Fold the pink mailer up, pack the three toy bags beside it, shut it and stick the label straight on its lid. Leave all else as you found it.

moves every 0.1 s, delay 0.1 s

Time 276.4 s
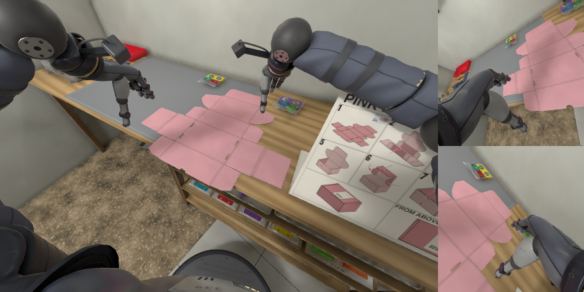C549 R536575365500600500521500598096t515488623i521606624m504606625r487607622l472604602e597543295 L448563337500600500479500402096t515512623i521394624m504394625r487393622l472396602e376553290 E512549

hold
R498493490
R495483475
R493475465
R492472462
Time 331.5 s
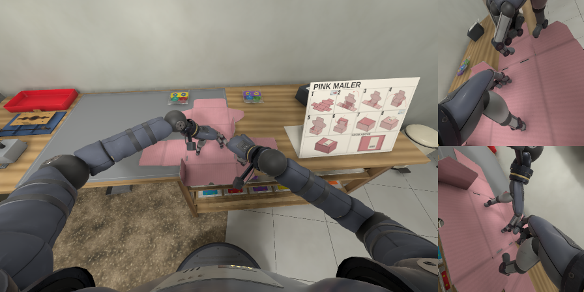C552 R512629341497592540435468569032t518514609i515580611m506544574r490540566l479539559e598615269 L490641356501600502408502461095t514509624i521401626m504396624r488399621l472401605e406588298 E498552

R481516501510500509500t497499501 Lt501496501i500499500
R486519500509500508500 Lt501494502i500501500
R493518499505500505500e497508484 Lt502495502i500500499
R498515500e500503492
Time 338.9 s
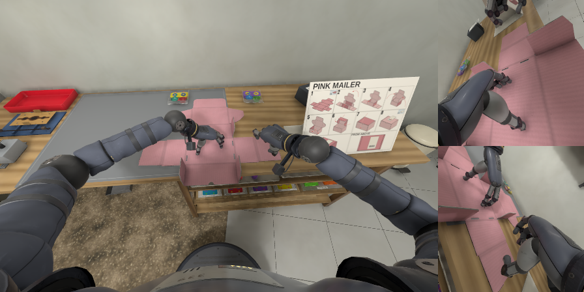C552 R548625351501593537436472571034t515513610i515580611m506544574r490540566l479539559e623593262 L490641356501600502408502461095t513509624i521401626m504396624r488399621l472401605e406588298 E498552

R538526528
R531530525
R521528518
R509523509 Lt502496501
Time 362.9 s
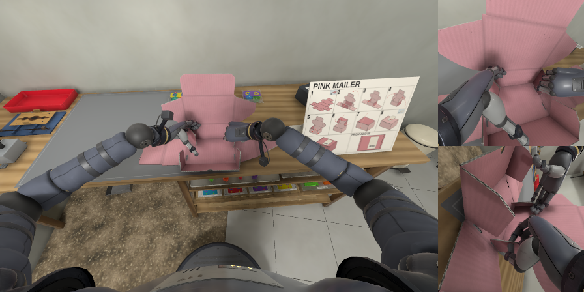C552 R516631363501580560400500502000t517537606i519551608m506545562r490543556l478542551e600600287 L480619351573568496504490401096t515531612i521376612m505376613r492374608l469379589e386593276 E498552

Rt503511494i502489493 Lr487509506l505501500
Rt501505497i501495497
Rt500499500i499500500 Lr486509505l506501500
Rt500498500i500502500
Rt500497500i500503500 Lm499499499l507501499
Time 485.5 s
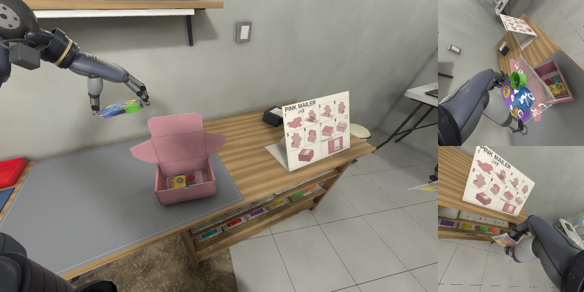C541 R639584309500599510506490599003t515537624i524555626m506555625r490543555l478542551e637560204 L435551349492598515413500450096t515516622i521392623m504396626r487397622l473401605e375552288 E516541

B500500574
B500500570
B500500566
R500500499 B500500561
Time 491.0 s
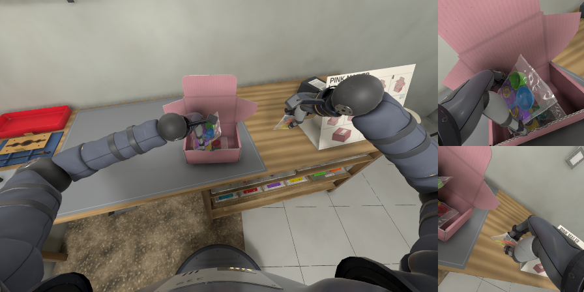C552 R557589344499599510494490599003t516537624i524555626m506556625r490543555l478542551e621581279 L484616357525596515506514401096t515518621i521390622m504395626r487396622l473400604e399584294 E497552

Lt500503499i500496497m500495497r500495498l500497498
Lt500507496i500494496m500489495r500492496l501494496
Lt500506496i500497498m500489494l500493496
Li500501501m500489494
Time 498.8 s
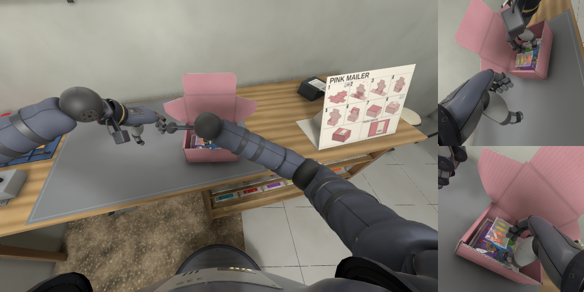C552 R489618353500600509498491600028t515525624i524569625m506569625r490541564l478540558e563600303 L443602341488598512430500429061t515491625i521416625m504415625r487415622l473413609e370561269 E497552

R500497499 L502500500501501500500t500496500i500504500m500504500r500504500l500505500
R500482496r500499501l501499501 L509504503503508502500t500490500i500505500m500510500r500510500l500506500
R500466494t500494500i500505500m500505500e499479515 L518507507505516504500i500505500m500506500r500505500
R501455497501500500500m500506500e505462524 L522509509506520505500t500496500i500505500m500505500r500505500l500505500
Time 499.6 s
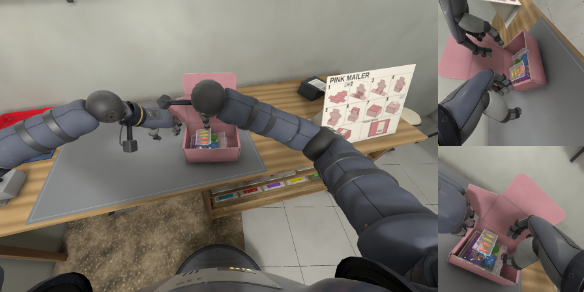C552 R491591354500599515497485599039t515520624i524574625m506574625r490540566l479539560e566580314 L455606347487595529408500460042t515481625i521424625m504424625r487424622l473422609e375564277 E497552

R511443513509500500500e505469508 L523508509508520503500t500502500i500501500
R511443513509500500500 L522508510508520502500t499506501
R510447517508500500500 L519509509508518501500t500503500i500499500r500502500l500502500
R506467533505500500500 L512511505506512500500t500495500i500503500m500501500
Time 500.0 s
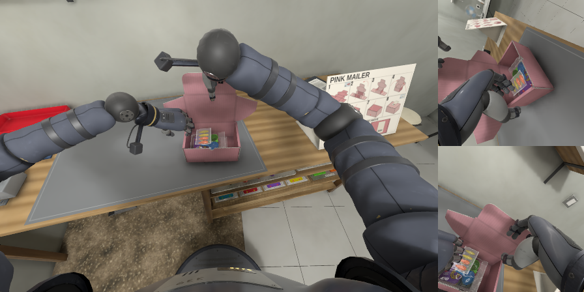C552 R496564361499596529497471596040t515519624i524574625m506575625r490540566l479539560e569562319 L466610352496589545400500491040t515480624i521426625m504425625r487425622l473423609e380568284 E497552

R500488548t500502500i500498500m500498500 L504514502503506500500t500499500i500501500m500502500
R498502542t500506500i499497500m500497500 L500519500t500494500i500503500m500501500
R499511525t500502500i500498500m500498500 L499523500500501500500t500502500i500499500m500501500
R500525509t501507499i500497499m500497499r500500499l500500499e505512498 L500526499e502507499
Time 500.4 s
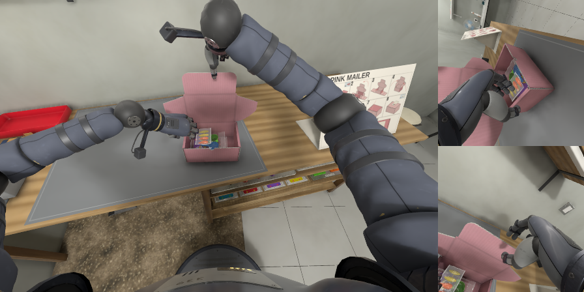C552 R496561376500595530497470595034t515523624i524572625m506573625r490540566l479539560e567560319 L467616352498588547400500497034t515476624i521428625m504427625r487427622l473424609e381570283 E497552

R500534502t500501500i500497500m500497500r500501500l500500501 L501526499t500498500i500504500m500504500r500505500l500504500
R501525500t500502501i500496501m500496501l500500501 L500518500m500504500l500505500
R500510500t500501501i500497501m500497501r500500501l500500501 Lm500504500r500505500l500505500
Rt500502501i500495500m500496500 Lt500496500i500505500m500504500r500505500l500505500
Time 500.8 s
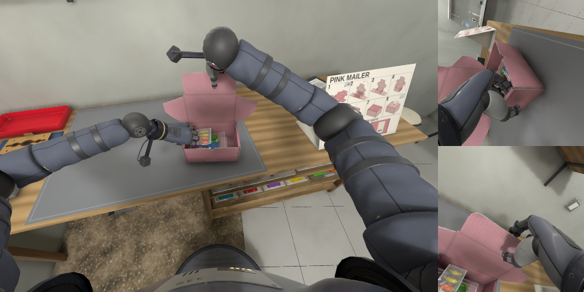C552 R496572378499595530497470595029t515525624i524569626m506569625r490541566l479539560e569566318 L467625353498588547400500497029t515475624i521431625m504430625r487431622l473428609e382574283 E497552

Rt500504500i500494500m500494500l500500499 Li500505500m500504500r500505500l500505500
Rt500505500i500494500 Lt500497500m500504500r500505500l500505500
Rt500505500i500494500m500495500 Lt500496500i500505500m500504500r500506500l500505500
Rt500504500i500494500m500494500 Li500505500m500504500r500505500l500505500
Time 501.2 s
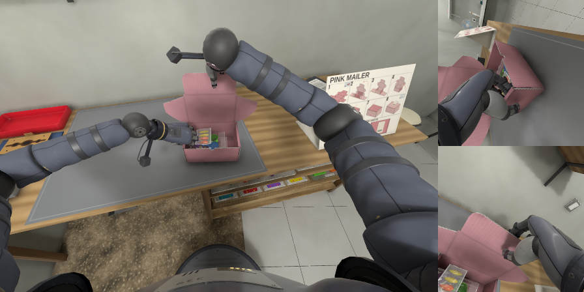C552 R496572378499595530497470595018t515529624i524562626m506563626r490540566l479539559e569566318 L467625353498588547400500497021t515472624i521436625m504435625r487437622l473434609e382574283 E497552

Rt499504500i500494500m500494500 Lt499496500i500505500m500504500r500506500l500505500
Rt499505500i500494500m500495500 Lt499496500i500505500m500505500r500506500l500505500
Rt500505500i500493500m500494500 Lt500496500i500505500m500505500r500506500l500505500
Rt500505500m500494500 Lt500496500i500505500m500505500r500506500l500505500
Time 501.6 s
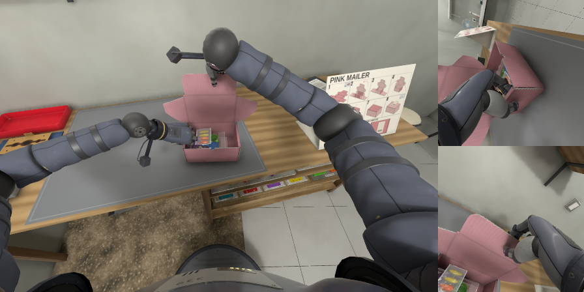C552 R496572378499595530497470595005t515535625i524555626m506556626r490540566l479539559e569566318 L467625353498588547400500497010t515467624i521443626m504441625r487444622l472441609e382574283 E497552

Rt500505500i500496499m500494500 Lt501500500i500506500m500505500r500501499l500505500
Rt500505498i499495498m500498498 Li500500499m500505500l500505500
Rt502516494i497490496m500494496r500500498l500500498 Lm500505500
Rt503525489i496486495m499490493r500500497l501500497 Lt500491498i500505498m500501499r500501500l500504500
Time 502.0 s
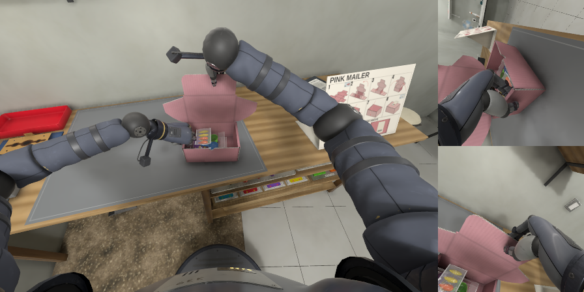C552 R496572378499595530497470595000t515537625i524552626m506552625r490540566l479539559e569566318 L467625353498588547400500497008t515468625i521445626m504445626r487445622l472446609e382574283 E497552

Rt503527487i496485493m499488493 Lt502480494i499512497m500503498r501502499
Rt503527487i496484493r500500497l501501497 Lt503471488i499516494m500505496r501503499
Rr500500497 Lt503471488i498517493m500507496r501504498
Ri494486494l500500498 Li498518493m501508496l500501500
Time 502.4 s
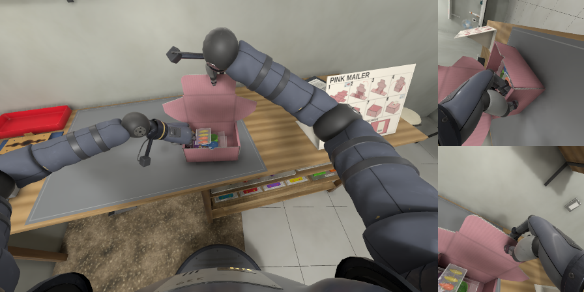C552 R496572378499595530497470595000t515539624i520551626m509551624r491540562l479540555e569566318 L467625353498588547400500497004t515465624i521446626m504445625r488445621l472449609e382574283 E497552

Rt503527488i499485494r500500497l500500498
Lt505472488i502518492
Rm496488494r500500497l500501498 Li503518492r500503499
hold
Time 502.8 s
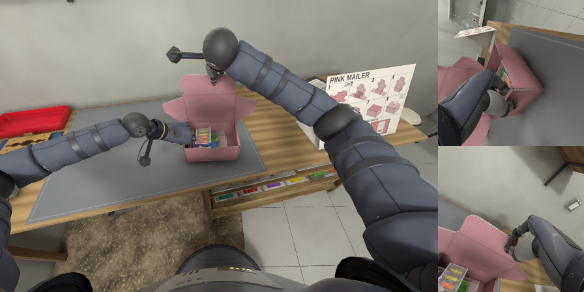C552 R496572378499595530497470595000t515538624i521550626m508551624r491540559l479540553e569566318 L467625353498588547400500497004t513465624i516446626m505446625r488446621l472450609e382574283 E497552

R501500499502500500500
R501501494511500500500m498489494r499501498l500501499
R501503488520500501500
R501504486524500501500
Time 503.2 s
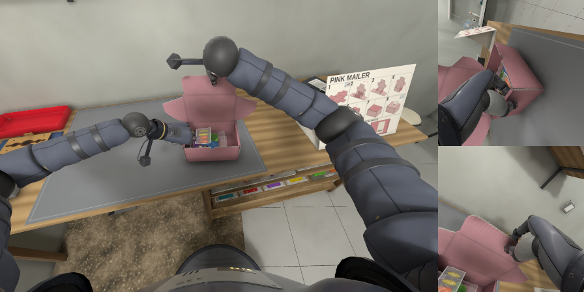C552 R496572376499590544497456590000t515538624i521550626m508550624r490541557l478541552e572569317 L467625353498588547400500497004t513465624i517446626m505446625r487446621l472450609e382574283 E497552

R501505486525500501500r500502499l500501499
R501506488525500501500e514515492
R501507489525500501500e513514492 Li503519492m500507497
R501507491525500501500
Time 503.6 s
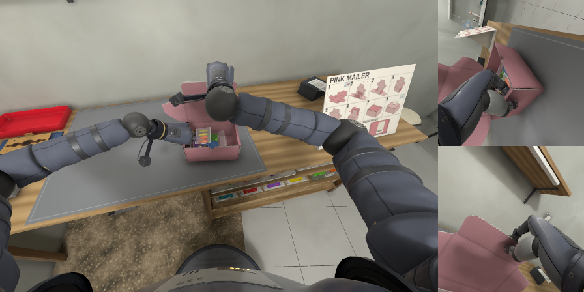C552 R496574371498569572498428569000t515537624i521550626m508550624r490542556l478542551e577576314 L467625353498588547400500497004t513465624i517446626m505446625r487446621l472450609e382574283 E497552

R501507492526500501500
R501508491526500501500
R501511489525500501500t501522491i500489496m497491495e504516492
R501518486521500500500t500508498i500497499m499497499e502516492
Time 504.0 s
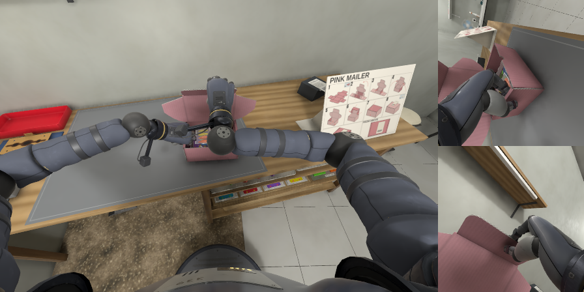C552 R496576367497540591499409540000t515537624i521550626m508550625r490542556l478542551e579583310 L467625353498588547400500497004t514465624i518446626m504446625r487446621l472450609e382574283 E497552

R501525484516500500500t500499500i499501500m500501500e501518491
R501528486509500500500t500498500i498502501m501502500e499517492
R501529490502500500500t500496500i499505501m501503499e499514493
R501528494497501499500t500495500i499504500m501503499e499512494
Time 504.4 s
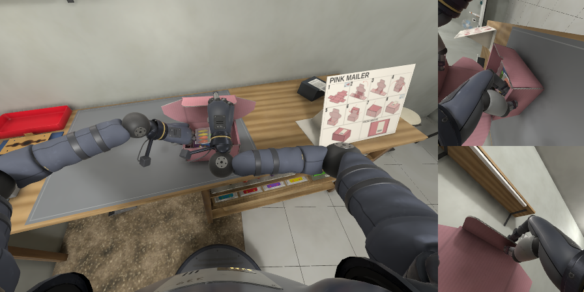C551 R496585362496527596499404527004t515535624i521554627m509554625r490542556l478542551e579590307 L467625353498588547400500497004t514465624i518446626m504446625r487446621l472450609e382574283 E497552

R500528496494501499500t500489500i500509498m501513499r500500503l501498503e499510494 Lt506472488i501520491r500502499
R500528500492500499500t500482500i500523497m499518499r500499504l500499503e499509494
R500528505491500500500t500485500i501523497m498517500r500500505l500499504e500507496
R500526511491500500500t500492500i502521495r500499504l500499502 Li497517492m500506497r500501500
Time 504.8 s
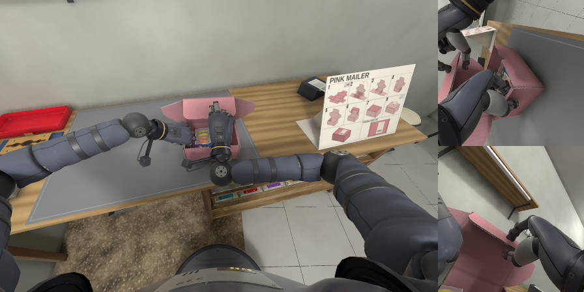C551 R496596361496535594499406535040t515520625i521575625m509576625r490542560l478541554e579593305 L467625353498588547400500497004t516465624i523446626m504446625r487446621l472450609e382574283 E497552

R500523514491500499500i502509498m498501500r500500504l501497504 L500501499
R501515511i501498502m497496500r500500502l501498503
Ri501493503m498495500r500500502l501499503 Lt505472488i502521490
Rm498494500r500500502
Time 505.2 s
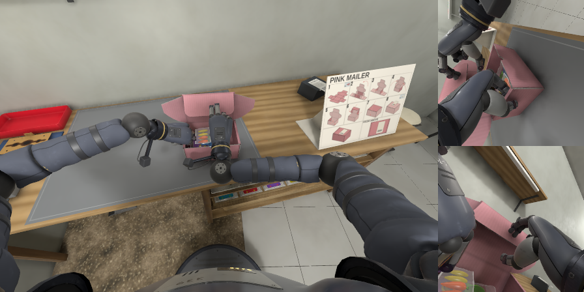C551 R496602364497542591498409542048t515518624i523582624m506580626r490541563l479538557e579594304 L467625353498588547400500497004t514465624i516446626m504446625r487446622l472450609e382574283 E497552

Ri501496501
Rm500495499r500499501l500500501 Lt504475490i500518492m500505498
R501495495493501500500r500499501 L500500500t501488496i499508497m500502499
R501485485485501500500m501496499 Lt499500500i500499500m500499500r500499500
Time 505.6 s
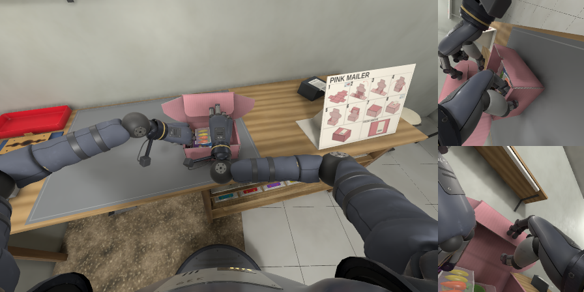C551 R496602364497543590498410543043t515518624i524577626m505576625r490541565l479539559e579594304 L467625353498588547400500497004t515465624i518446626m504446625r487446622l472450609e382574283 E497552

R502477483481500500500e504488506 L500498500t501502500i502498500m500498500r500498500l500498500
R503475487480500499500e502484509 L500496500t500503500i501497500m500497500r500496500l500496500
R505472494480500499500m500499500e500482510 L500489500t500504500i500497500m500496500r500496500l500495500
R507469499480500499500e499479511 L499480500t500501500i500495500m500498500l500493500
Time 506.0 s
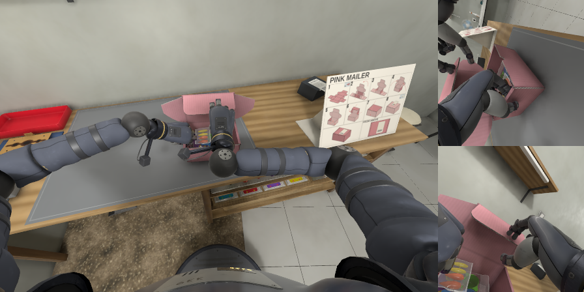C552 R498592357498568573498427568042t515518625i524576626m506573625r490540566l479538559e580588307 L467623352498588547400500497011t515468624i520442626m504442625r487442621l472447609e382573283 E497552

R510467503480500499500m500501501e500476511 L497469501496496497500t500508500i500490500m500490500r500491500l500485500
R512467504479500499500m500502501 L495461503489491494500t500515500i501484500m500487500r500482500l500480500
R515473505480499501500m500502500 L490460505484487491500t500513500i501485500m500487500l500483501
R517483505483497504500 L483463506480484489500i501490499m500489500l500488500
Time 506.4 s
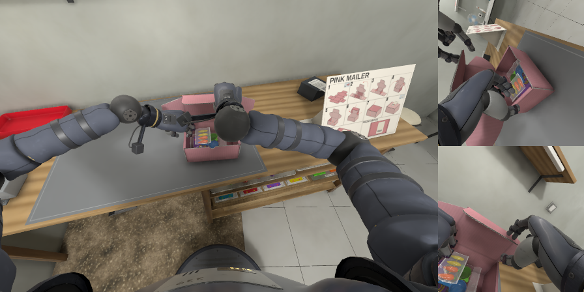C552 R503580358498587550497450587042t515518625i524576626m506575626r490540566l479538559e581579311 L465608353501594535401506485037t514480625i520427626m504430625r487427622l472427610e380567284 E497552

R524492507485496508500 L477467508478482488500r501496500l501493500
R530497509488494513500 L473470510478482488500
R535499511489493515500 L472474511478482488500
R538499512490493516500e544503473 L472477512478482488500
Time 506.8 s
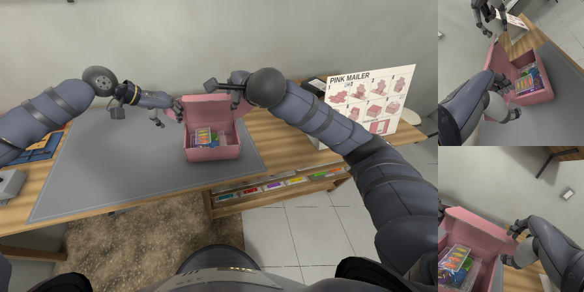C552 R514578361480593531496468595043t515518625i524576626m506575625r490540566l479538559e594580305 L454596356513599505411514457044t514483625i521423625m504424625r488423622l473421610e379563283 E497552

R538499514490493516500 L475483513478481488500
R537500516489493516500m500501500 L479488514478481488500
R533502517490495516500 L485493514481481488500e501498501
R528504518490496516500 L491498514485479488500e499499499
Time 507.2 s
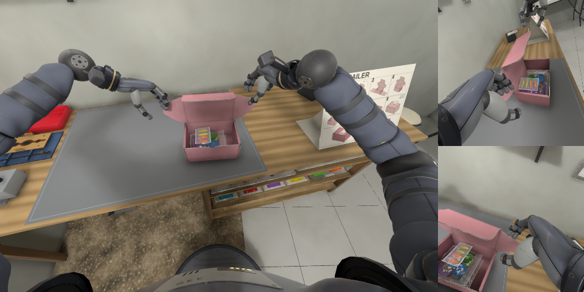C552 R529577367456589514493481598043t515518625i524576626m506576625r490540566l479538559e609580294 L446589361533592481429511430045t514483625i521423625m504424625r488423622l473421610e379562284 E497552

R524510520491498516500 L494500516488477488500e497501496
R522516523491500516500 L496501520491475488500
R519523524491501516500 L497502522492474488500
R516525522491502516500 L498502522493474488500
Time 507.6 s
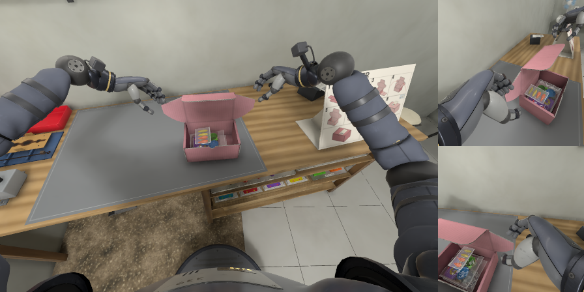C552 R537583376436577502495493600043t515518625i524576626m506576625r490540566l479538559e611584290 L445589369556581483461508408045t514483625i521423625m504423625r488423622l473421610e378563282 E497552

R510524515493502512500 L498502519493474488500
R503519507496501508500 L498502515493474488500
R496515501498500504500 L501503509494479490500
R491514499 L506505504496486493500
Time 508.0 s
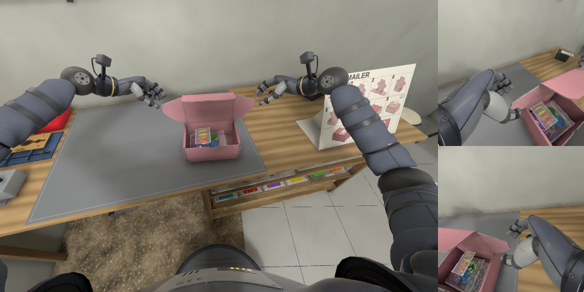C552 R539591380426567497496500600043t515518625i524576626m506576625r490540566l479538559e609588289 L445590376571570497493503400045t514483625i521423625m504423625r488423622l473421610e377563280 E497552

R485512499 L514512501498493497500e501498502
R480511499 L522520501499497499500
R485508499 L519517501
R493503500 L509508500
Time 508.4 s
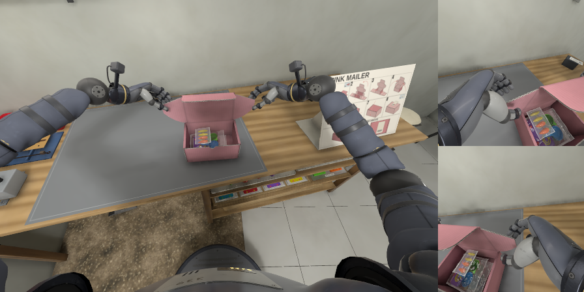C552 R532596379426567497496500600043t515518625i524576626m506576625r490540566l479538559e606592289 L452596377574567502503500400045t514483625i521423625m504423625r488423622l473421610e378564281 E497552

hold
hold
hold
hold
hold
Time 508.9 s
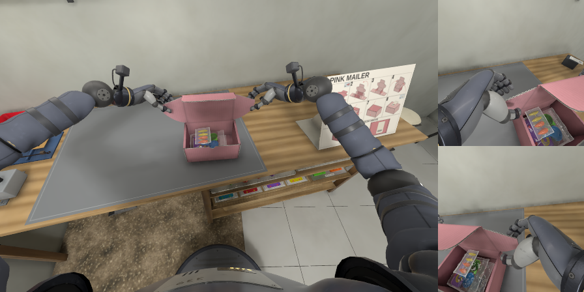C552 R532596379426567497496500600043t515518625i524576626m506576625r490540566l479538559e606592290 L453596377574567502503500400045t514483625i521423625m504423625r488423622l473421610e378564281 E497552

L499500500
hold
hold
hold
R500500502t500505500i500494500m500495500 Lt501493500i500504500m500505500r500505500l500503500
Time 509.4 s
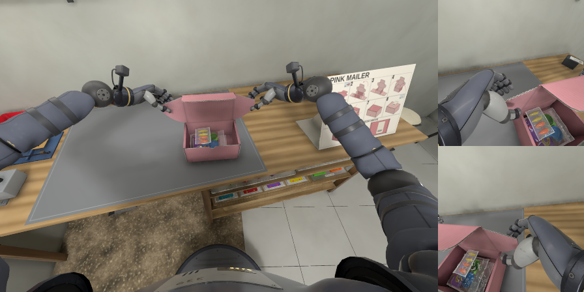C552 R532596379426567497496500600043t515518625i524576626m506576625r490540566l479538559e606592290 L452596377574567503503500400045t514483625i521423625m504423625r488423622l473421610e378564281 E497552

R499500503500499500500 L499500499500499500500
R498501504t500505500i500494500 L498500499500498500500t500493500i500504500m500505500r500505500
R498501504500498501500t500504500i500494500m500495500 Lt500495500i500504500m500505500r500505500l500503500
R498500503t500504500i500494500 L499500499500499500500t500496500i500504500m500505500r500505500l500503500
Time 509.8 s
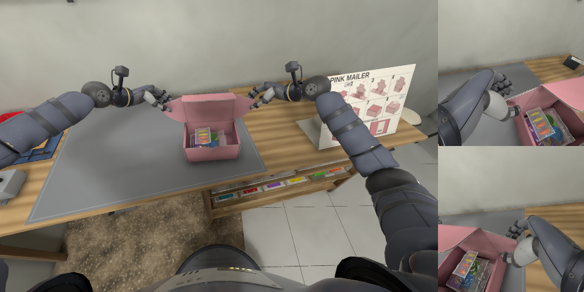C552 R532597381426567496495500600032t516523625i524569626m506571625r490540566l479538559e604592291 L452597377574567504505500400032t515475625i521428625m504429625r488429622l473424610e377564281 E497552

R499500503500499500500t499504500i500494500m500495500 L499500499500498500500t500496500i500504500m500505500r500505500l500503500
R498500504500499500500t499505500i500493500m500495500 L499499499t500495500i500504500m500505500r500505500l500504500
R498499504500498500500t500505500i500494500m500495500 L499499499500499499500t500495500i500504500m500505500r500505500
R498500504t500505500i500493500m500495500 L498500499500498499500t500496500i500504500m500505500r500505500l500504500
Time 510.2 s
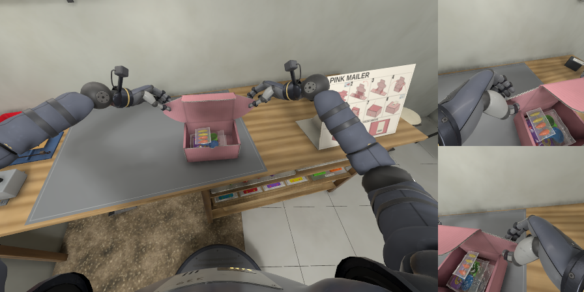C552 R531596382426567495493500600021t515528625i524562626m506566625r490540566l479538559e603592292 L451596376574567505507500400022t515471625i521432625m504435625r488435622l473428610e377564280 E497552

R499500503500500500500t500505500i499493500m500495500 L498501499500497500500t500495500i500504500m500505500r500505500l500505500
R499501499500508500500t500505500i499493499m500495500 L499501497500490501500t500495500i501504500m500505500r500505500e497499496
R500500496500517500500t500505500i500493499m500495500 L501500495499483500500t500495500i501504500m500505500r500505500l500505500
R500500492500522500500t500505500m500495500 L502500492500478499500t500495500i500504500m500505500r500505500l500506500
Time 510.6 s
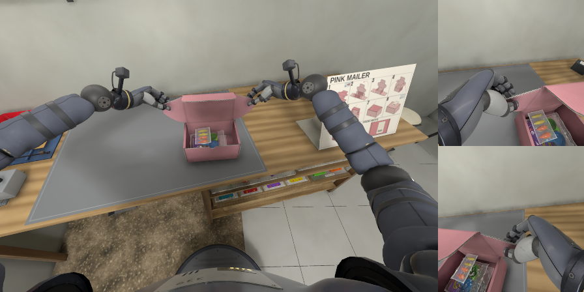C552 R530597383426567500500500600008t515533625i523554626m506559625r490540566l479538559e603592292 L451597376573567513518500402011t515465625i521437625m504441625r488441622l473433610e376563278 E497552

R500499491500524501500t500505500m500495500 L502499491500476499500t500495500i500504500m500505500r500505500l500506500
R498500489500525501500t500505500i499500500m500495500 L503499490500474500500t500497500i500504500m500506500r500501500l500506500
R497500487500526501500t500501500i499500500m500495500 L505500488501473500500t500500499i500504500l500506500
R494500482500526501500t501505498i499497499m500498498 L509500484501474499500i500504500m500501499l500506500
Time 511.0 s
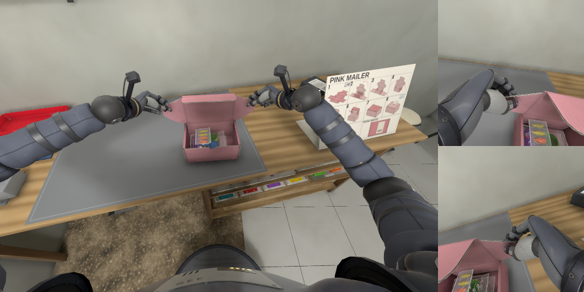C552 R530597379431566529539500592001t514538625i524552626m506555626r490540566l479538559e603598287 L452597372562567541555500416004t515464625i521443625m503446627r488442623l472441610e376569277 E497552

R490500477500526501500t502510497i499494498m500495497r500500498l500501498 L514500481501474498500i500505500l500506500
R483501475501525501500t503515494i498493497m499492495r500500497l501500497 L520500479501475498500i500505500
R477501475501523501500t503514495 L527500480501477499500l500503499
R469501479500521501500t504511496i497491497m499490495r500500497l501501497e455515513 L535501485501479499500t501494499i500501499m501504499l502504499
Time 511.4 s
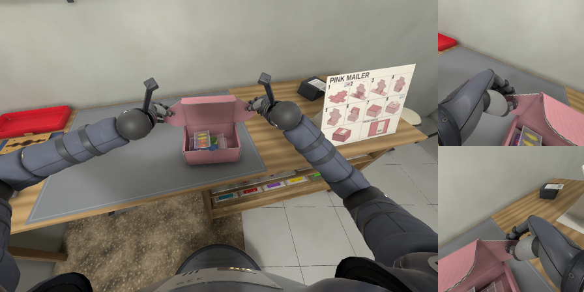C551 R527596372443565551567500574000t513541624i524552626m506556626r490540564l479539557e595605286 L456596365547565560579500438003t515464624i521447626m503444626r488441623l470446610e382575282 E497552

R464501486500519501500i498489496m500493496r500500497l501501497e448509518 L539501493500481499500t501489497i499505497m501506498r500503499l502501499
R470503489500514500500m500495498 L532504494499485500500t501486495i499507496m501505498r500503499
R482506488499508500500t501513495i498489495m500498499r500500497l500500498 L519507491499492500500i499510496l501500500
R491511485498501500500m500500501l500500498 L511512486t500489496i500510497
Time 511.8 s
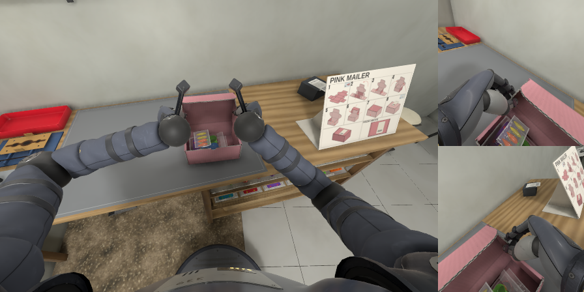C552 R516597365458563565584500554000t518538625i526556627m506551624r491540560l480540554e575611290 L468597361529564571592500462001t517460623i521441626m504446626r488446621l472448609e402583297 E497552

R495515483497496499500 L508517484497504500500m500506497
R498518484496494499500t498514495i495486495r499501498l500501499 L506521484495506500500t499491497e494505493
R499521487495493499500 L504523487494507500500
R500522490494494499500 L502524490494506500500
